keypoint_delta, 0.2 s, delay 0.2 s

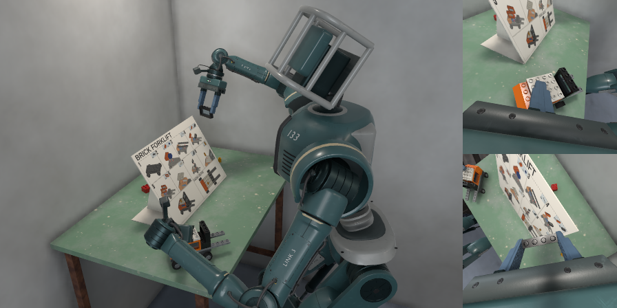R -112 487 1466, -28 92 -27, -72 -2 69, 63. L -168 701 947, 12 57 81, 99 0 -14, 0. Base. Camera 802, -1 43 90, 100 3 0

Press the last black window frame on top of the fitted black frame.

R477513405478487488492489475 L500502500500500500500500500 B500500500
